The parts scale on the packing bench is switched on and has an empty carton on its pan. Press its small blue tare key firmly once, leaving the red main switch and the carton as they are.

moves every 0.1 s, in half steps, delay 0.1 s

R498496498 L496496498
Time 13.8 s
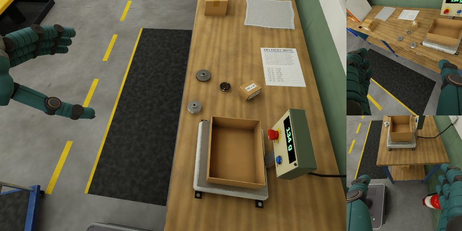C561 R529635159514566573598498482202t500381732i537616735m500616735r463616735e488488155 L424600341563563545535528411202t500620732i537383734m500383734r463383734e293497237

Lt500487506i500507503m500507503r500507503
Lt500440517i500522509m500522509r500522509
Lt500388512i500572516m500572516r500572516
Lt500350485i500588512m500588512r500588512
Lt500365463i500584504m500584504r500584504
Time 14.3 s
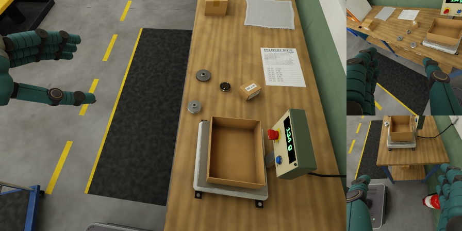C561 R529635159514567573598499482202t500381732i537616735m500616735r463616735e487488155 L424600342563564545535528411102t500553749i537422748m500422748r463422748e293497237

Li500546498m500546498r500546498
Li500511499m500509500r500511499
Lt500475484i500500499m500520497r500500499
Lt500486489i500512486m500536484r500512486
Lt500512499i500509459m500539458r500509459
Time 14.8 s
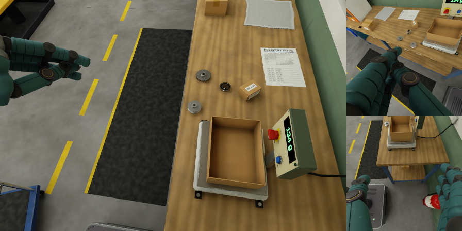C561 R529635159514566573598499482202t500381732i537616735m500616735r463616735e487488155 L424600341563564545535528411000t500470731i537482749m500451752r463482749e293497237

Lt500528500i500505434m500529430r500505434
Lt500531501i500486440m500529432r500486440
Lt500535510i500485465m500531442r500485465
Lt500517504i500489488m500514471r500489488
Lt500508502i500496496m500498494r500496496
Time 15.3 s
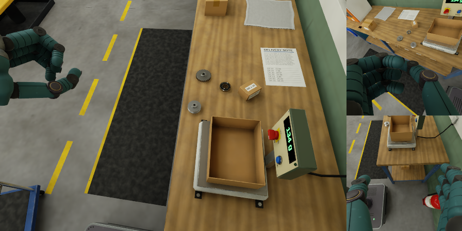C561 R529635159514566573598499482202t500381732i537616735m500616735r463616735e487488155 L424600341563564545535528411000t500498730i537485675m500482679r463485675e293497237

Li500498498m500498496r500498498
L511504493500502500500t500502502
L531514487498506498500t500500501m500501496
L554528481494508499500t500499501m500501499
L570536478494510499500m500501499
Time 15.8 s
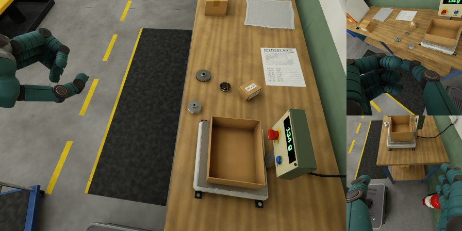C561 R529635158514566573598499482202t500381732i537616735m500616735r463616735e487488155 L429603340564564542533527410000t500502731i537482673m500480674r463482673e294498239

L586540472494512499500
L590544470494512497500t500499500m500501500
L593544467494512497500m500501500
L592546470494512497500t500499501m500502500
L593546467494512497500
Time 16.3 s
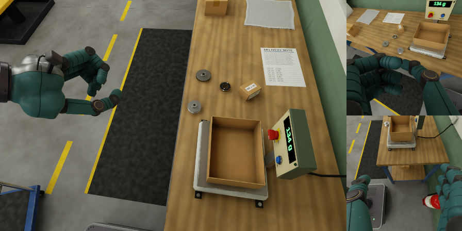C561 R529635159514567573598498482202t500381732i537616735m500616735r463616735e487488155 L452615333569565531523520405000t500501731i537482673m500481674r463482673e306505254

L592546470496510496500
L592546470496508496500t500499500
L593544467496508498500
L594546469496508498500
L593544467498508496500e576546541
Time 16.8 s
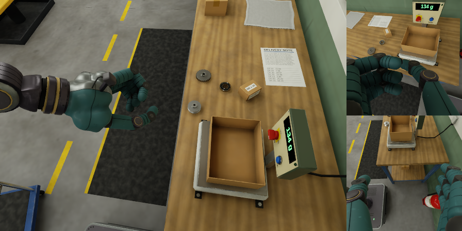C561 R529635159514567573598498482202t500381732i537616735m500616735r463616735e487488155 L478628325572566520514514402000t500500732i537482673m500482674r463482673e323515268

L592546470498508496500e576548537
L592546470498506496500e583546531
L594544469498506496500e589546524
L593544467498506496500e590546520
L594544469500504496500e592548516
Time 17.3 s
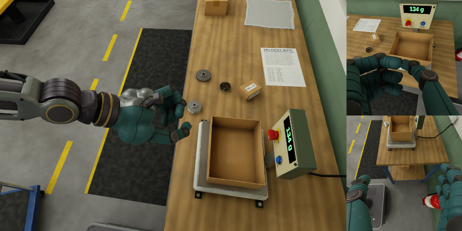C561 R529635159514567573598498482202t500381732i537616735m500616735r463616735e487488155 L503642318575565512507510401000t500500732i537482673m500482674r463482673e343528278

L594546471500504496500e591550512
L594546469500504496500e593552506
L594544471500504496500
L594544469
L594546471502502496500
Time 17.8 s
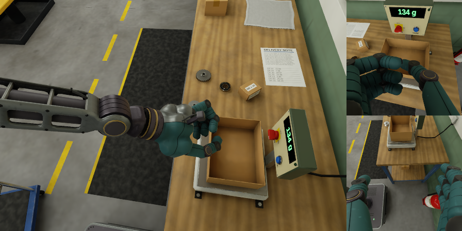C561 R529635159514567573598498482202t500381732i537616735m500616735r463616735e486488154 L528655310576565506502507400000t500500732i537482673m500482674r463482673e364543282

L596546469502502496500
L594546471
L590540474502500496500
L582536476502500496500
L567530482
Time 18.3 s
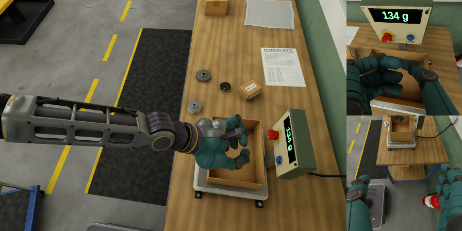C561 R529635159514567573598498482202t500381732i537616735m500616735r463616735e486488154 L553668303577564503499506400000t500500732i537482673m500482674r463482673e386560280

L551522485
L530508493
hold
L498494502
hold
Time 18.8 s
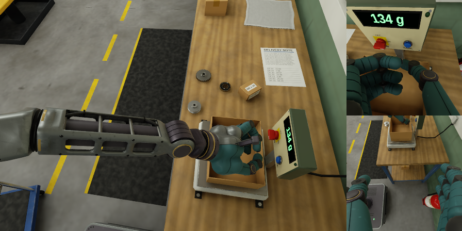C561 R529635159514567573598499482202t500381732i537616735m500616735r463616735e486488154 L563673301577563504499507400000t500500732i537482673m500483674r463482673e397568276

hold
hold
L498494496
R496496498 L496490496
hold
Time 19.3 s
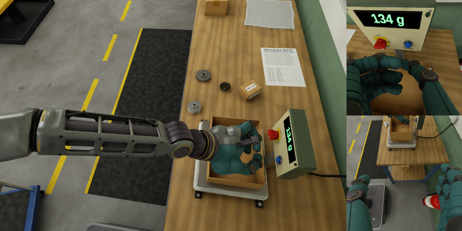C561 R529635159514567573598499482202t500381732i537616735m500616735r463616735e486488154 L563672301578563504500507400000t500500732i537482673m500483674r463482673e397568276

hold
hold
L515488493
L533482485e529522487
L541484482e535526483
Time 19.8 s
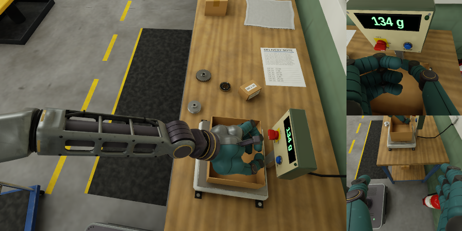C561 R529635159514567573598499482202t500381732i537616735m500616735r463616735e486488154 L565671300578563504499507400000t500500732i537482673m500483674r463482673e398567275

L535492491e535528483
L530494493e531524483
L522494494e527520486
L516494497502500498500e521514486
L510494497
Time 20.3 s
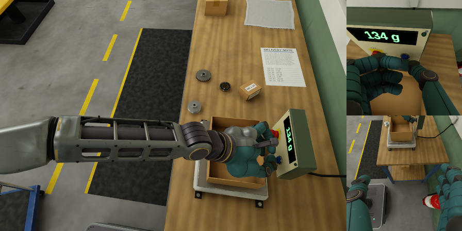C561 R529635159514567573598499482202t500381732i537616735m500616735r463616735e486488154 L574670298577563504499507400000t500500732i537482673m500483674r463482673e404572272

L506496497
hold
hold
L476492498
L450488501
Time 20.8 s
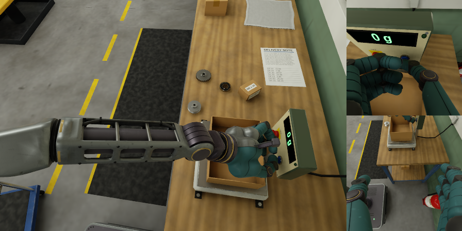C561 R529635158514566573598499482202t500381732i537616735m500616735r463616735e486488155 L574670298578563504499507400000t500499732i537482673m500483674r463482673e406573271

L428480501t500501500
L419472497
R496496498 L419460491
L420452485
L422444479
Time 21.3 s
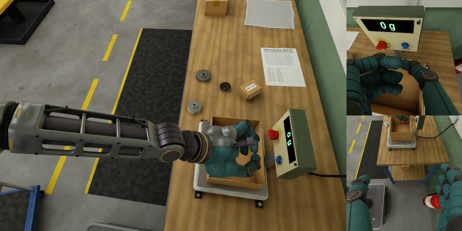C561 R529635159514566573598499482202t500381732i537616735m500616735r463616735e487488155 L556664298579562505500508400000t500500732i537482673m500483674r463482673e393557275

L423440475
L438444476
L454456480
L477474486
hold
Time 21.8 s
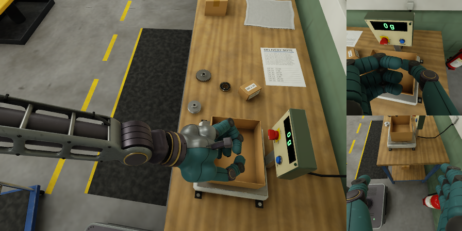C561 R529635158514566573598499482202t500381732i537616735m500616735r463616735e487488155 L541651293578562505500508400000t500500732i537482673m500483674r463482673e380538273

hold
hold
hold
L496494496
hold
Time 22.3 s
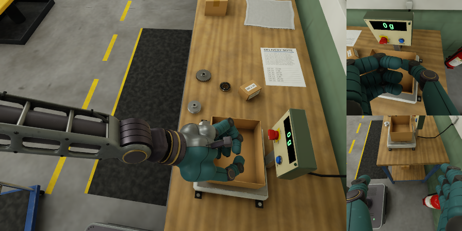C561 R529635159514566573598499482202t500381732i537616735m500616735r463616735e487488155 L541651293578563504499507400000t500500732i537482673m500483674r463482673e379538274

hold
L498496498
hold
hold
hold
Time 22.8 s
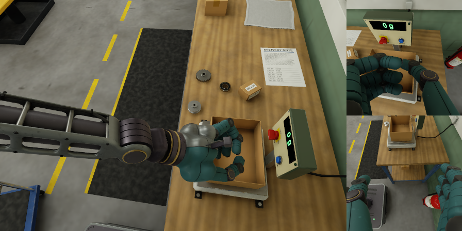C561 R529635159514566573598499482202t500381732i537616735m500616735r463616735e487488155 L541651293578563504499507400000t500500732i537482673m500483674r463482673e379538274

hold
hold
hold
hold
hold
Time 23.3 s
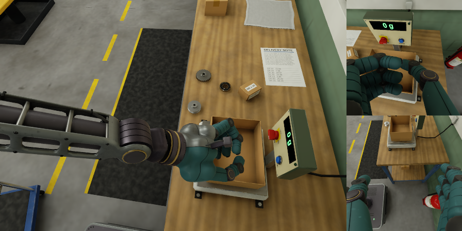C561 R529635159514566573598499482202t500381732i537616735m500616735r463616735e487488155 L540651293578563504499507400000t500500732i537482673m500483674r463482673e379538274

done
